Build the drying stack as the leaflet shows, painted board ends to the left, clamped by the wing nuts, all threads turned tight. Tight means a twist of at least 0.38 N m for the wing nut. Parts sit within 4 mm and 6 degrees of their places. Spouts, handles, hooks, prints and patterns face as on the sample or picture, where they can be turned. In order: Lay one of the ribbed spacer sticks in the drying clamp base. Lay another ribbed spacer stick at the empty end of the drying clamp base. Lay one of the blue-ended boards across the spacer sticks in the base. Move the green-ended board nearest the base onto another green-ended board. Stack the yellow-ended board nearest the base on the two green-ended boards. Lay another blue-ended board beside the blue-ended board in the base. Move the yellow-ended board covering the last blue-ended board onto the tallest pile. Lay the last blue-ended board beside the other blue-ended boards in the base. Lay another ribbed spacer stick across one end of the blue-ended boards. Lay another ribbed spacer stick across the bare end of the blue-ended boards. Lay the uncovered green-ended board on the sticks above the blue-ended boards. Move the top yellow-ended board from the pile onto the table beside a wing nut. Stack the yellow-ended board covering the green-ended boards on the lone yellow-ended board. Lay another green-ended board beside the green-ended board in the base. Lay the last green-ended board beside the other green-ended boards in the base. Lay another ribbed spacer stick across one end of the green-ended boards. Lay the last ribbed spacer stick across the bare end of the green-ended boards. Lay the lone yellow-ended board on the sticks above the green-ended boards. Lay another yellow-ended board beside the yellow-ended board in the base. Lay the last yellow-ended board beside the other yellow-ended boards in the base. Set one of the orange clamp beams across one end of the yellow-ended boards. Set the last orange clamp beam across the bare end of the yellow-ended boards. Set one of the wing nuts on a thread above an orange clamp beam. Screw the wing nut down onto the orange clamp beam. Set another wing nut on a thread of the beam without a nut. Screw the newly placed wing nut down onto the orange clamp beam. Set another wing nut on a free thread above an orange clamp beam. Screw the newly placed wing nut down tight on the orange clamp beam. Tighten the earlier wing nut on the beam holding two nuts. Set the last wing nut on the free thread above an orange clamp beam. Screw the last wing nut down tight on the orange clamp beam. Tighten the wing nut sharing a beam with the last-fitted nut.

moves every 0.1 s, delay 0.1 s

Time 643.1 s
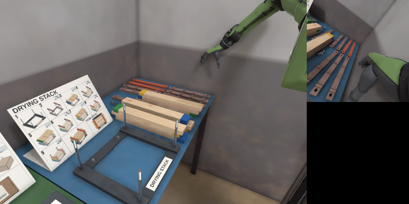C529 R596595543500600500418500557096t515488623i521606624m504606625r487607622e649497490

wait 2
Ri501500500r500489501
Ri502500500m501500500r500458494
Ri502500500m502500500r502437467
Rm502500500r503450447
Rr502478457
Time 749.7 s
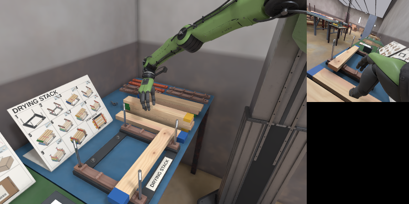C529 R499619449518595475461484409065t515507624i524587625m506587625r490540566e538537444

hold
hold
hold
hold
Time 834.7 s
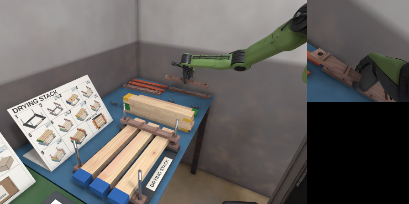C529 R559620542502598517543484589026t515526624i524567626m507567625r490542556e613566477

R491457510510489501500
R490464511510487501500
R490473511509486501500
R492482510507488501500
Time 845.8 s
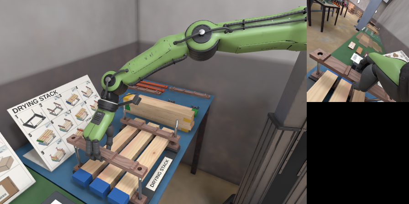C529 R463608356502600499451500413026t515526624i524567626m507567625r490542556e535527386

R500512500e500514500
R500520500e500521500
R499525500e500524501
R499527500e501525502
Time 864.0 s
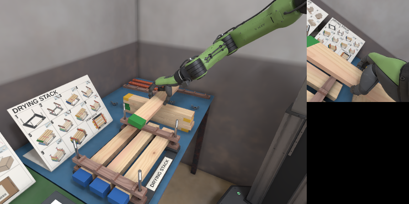C529 R509600432481598510414478546052t515514624i524581625m506581625r490543555e588547472

R521493491499511495500
R515500495499507497500
R508505498499503498500
R503506500499501499500
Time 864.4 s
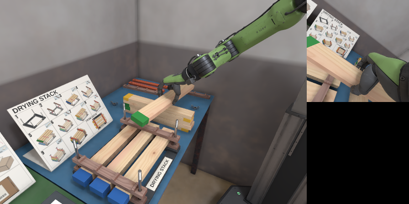C529 R518597428488599511422484560052t515514624i524581625m506581625r490543555e589553467

hold
hold
hold
B502500501
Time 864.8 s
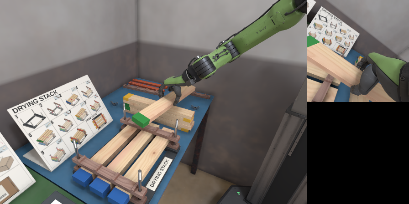C529 R519599428489599511422485561052t515514624i524581625m506581625r490543555e590553466

B511500509
B526501523
R498500496 B541501538
R496501493501500499500t503529494 B549502545
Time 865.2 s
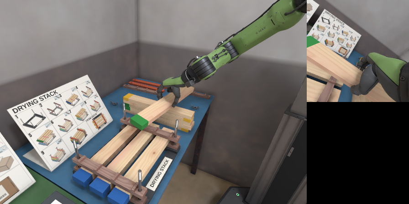C529 R516598421489599510421485559052t515514624i524581625m506581625r490543555e584553461

B551502546
R501498498 B544502540
B531501528
B514501512
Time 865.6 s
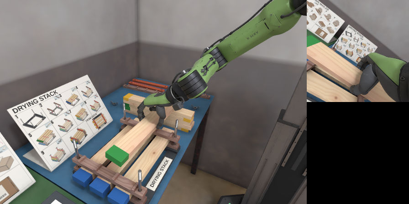C529 R498599383489599509413486548052t516514625i524581625m506581625r490543555e563554433

R504497506
R503498505
hold
hold
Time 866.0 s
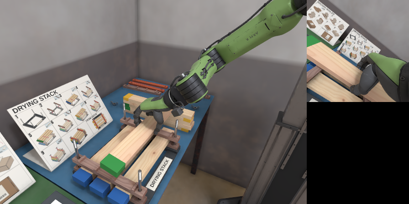C529 R497599379488599509412485546052t516514625i524581625m506581625r490543555e559553429

hold
Rt501529494i499487499
hold
hold
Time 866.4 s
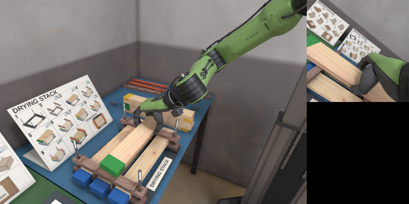C529 R497599378488599509412485546052t516514625i524581625m506581625r490543555e560553429

hold
R500511500499500499500 B500500500
R500524502498499497500
R501535504497499496500
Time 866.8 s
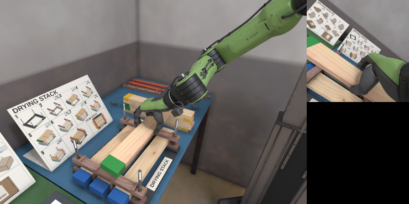C529 R497600378489599508412486546052t516514625i524581626m506581625r490543555e560554429

R501538503497499495500
R501534502497499496500
R501526500498500497500
R501519500499500497500
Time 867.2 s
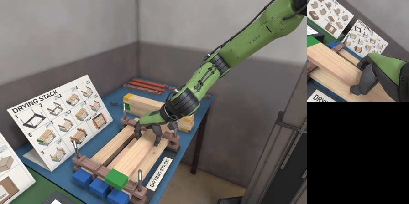C529 R497616380495600504411494545052t516514625i524581626m506581625r490543555e565558427

R501515499499500498500
R501508500499500499500
Rt500528494
hold
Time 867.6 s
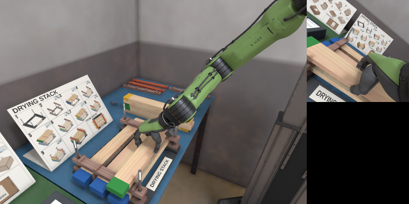C529 R497623380498600502411498545052t516514625i524581626m506581625r490543555e566561425

hold
hold
hold
hold
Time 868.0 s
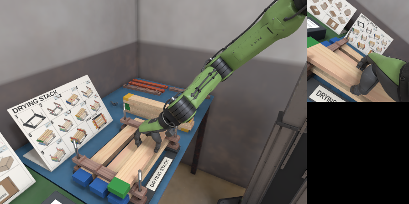C529 R497623380498600502411497545052t515514624i524581626m506581625r490543555e566561425

hold
R500500499499501500500
R499503499498502500500
R499507499
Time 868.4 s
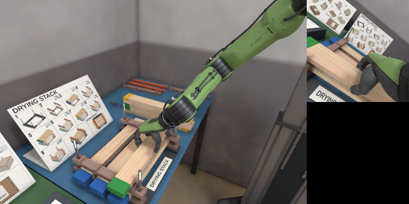C529 R497623380498600502411497546052t515514624i524581626m506581625r490543555e566561425

R500508499499501499500
R501505499
Rt502529494
hold
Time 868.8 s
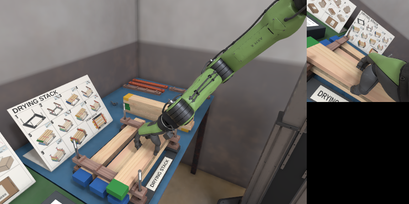C529 R497626379499600500412499547052t515514624i524581626m506581625r490543555e567562423

hold
hold
R500500500t501515498i499493499m500492498
Rt499500500i500499500m500499500
Rt500499500i500502500m500501500
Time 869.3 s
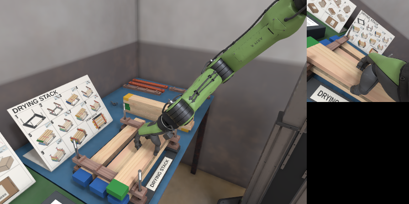C529 R497627380499600500412499547053t515513625i524581625m506581625r490543555e567562423

Rt500498500i500503500m500503500
Rt500497500i500504500m500504500
Rt500493500i500506500m500506500r500499503
Rt500495500i500503500m500503500r500499505
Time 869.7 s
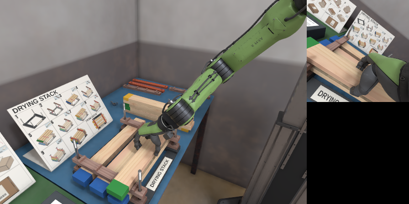C529 R497626379499600500412499547058t515511625i524584626m507584625r490543555e567562423

Rr500499506
Rr500499505
Rt500501500r500499505
Rr500499504
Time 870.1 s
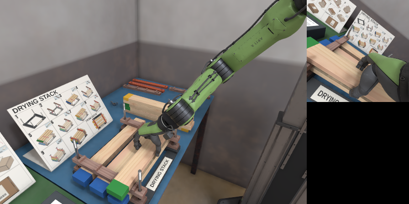C529 R497626379499600500412499547066t515506625i524587626m507587625r490541562e567562423

Rr500499503
hold
R500495499500500501500
R501485499501500502500
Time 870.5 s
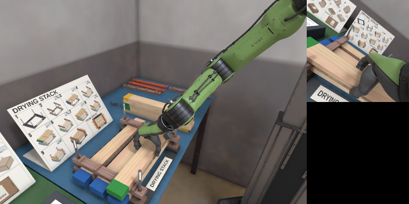C529 R497626379499600500412499547066t515507625i524587626m507587625r490540566e567562423

R499479499501497503500
R496478498500492505500
R495483497499488506500
R493489496498484506500
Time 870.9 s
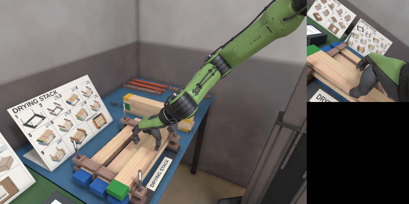C529 R496619379494600501410494543066t515507625i524587626m507587625r490540566e565559427

R493494496498482505500
R495496496498482505500
R496497497498482504500
R496498497499481504500
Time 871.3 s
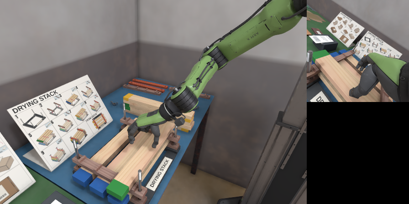C529 R493615377486599495402487516066t515507625i524587626m507587625r490540566e564552435

R496498498499481504500
R497497499498482504500
R497497499498482503500
R498497499499481503500
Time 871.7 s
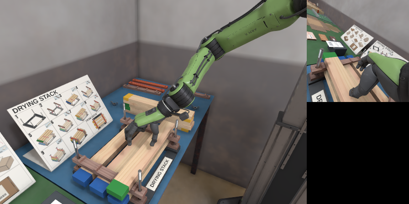C529 R491614376482598488402481488066t515507625i524587626m507587625r490540566e562544442

R498495500499481503500
R498494500499481502500
R499493500499481502500
R499493500500481501500
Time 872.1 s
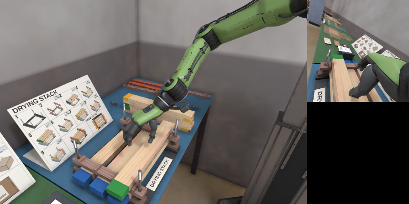C529 R490612376483597482411477461066t515507625i524587626m507587625r490540566e557535446

R499491500500481501500
R498489500500481501500
R498487500500481500500
R498485500501481500500
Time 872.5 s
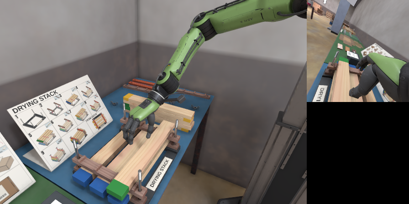C529 R490608376487597478426476438066t515507625i524587626m507587625r490540566e551525447

R497483499501481500500
R497481497501481500500
R496479496501481500500
R496477495501481499500
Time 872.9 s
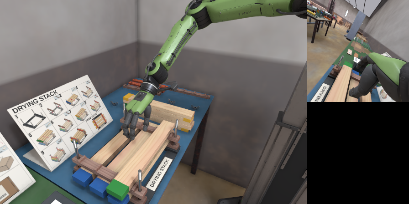C529 R489600375493597477446477419066t515507625i524587626m507587625r490540566e544513444

R496475494502481499500
R495472492502481499500
R495469491502481499500
R495467489503481499500
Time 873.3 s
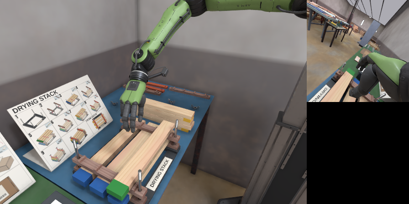C529 R487589372501598479471480406066t515507625i524587626m507587625r490540566e536501437

R495465486504482499500
R496462484504482500500
R497459482504481500500
R498457480504481500500
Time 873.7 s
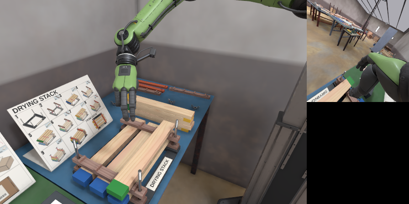C529 R485573366507599485499485401066t515507625i524587626m507587625r490540566e530488426

R499459480504484501500
R500466482504487501500
R501478488503492501500
R500490495
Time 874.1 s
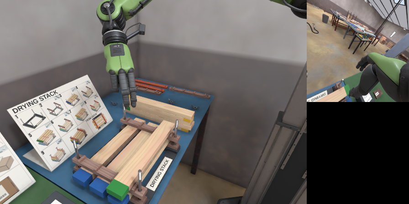C529 R484558359508599493521492403066t515507625i524587626m507587625r490540566e527477413

R500498500500499500500
R500500501
hold
B500500497
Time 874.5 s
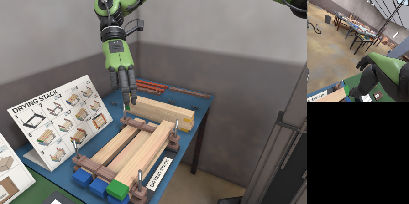C529 R484556358508599494523492403066t515507625i524587626m507587625r490540566e527475411

R501500499 B500500489
B501500476
R500500502 B501500463
B501500451
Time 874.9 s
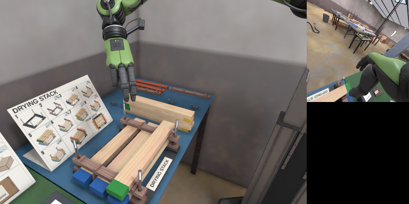C529 R483556363508599494520492402066t515507625i524587626m507587625r490540566e528475415

B501500442
R500500502 B501500434
B501500429
B502500425
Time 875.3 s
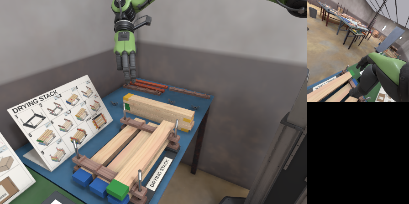C529 R483557396507599492500492400066t515507625i524587626m507587625r490540566e536475435

B502500423
B502500423
B501500426
B501500431
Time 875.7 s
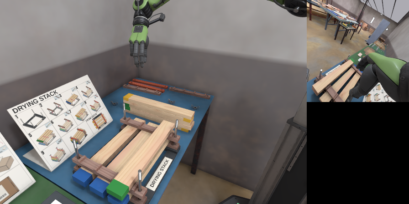C529 R491557434505599491477492403066t515507625i524587626m507587625r490540566e551475459

B501500438
B501500446
B501500457
R499500498 B501500468
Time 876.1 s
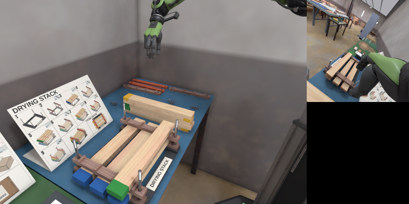C529 R504556461503599490460492409066t515507625i524587626m507587625r490540566e568475476

B501500481
R499499498500500500500 B500500492
R499499497
hold
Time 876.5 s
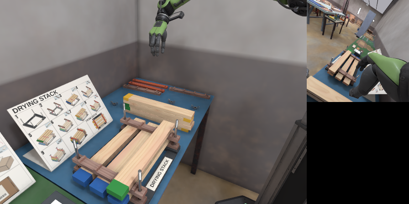C529 R508556468502599490456492411066t515507625i524587626m507587625r490540566e575475482

hold
hold
hold
R500501500
R500505499e500505500
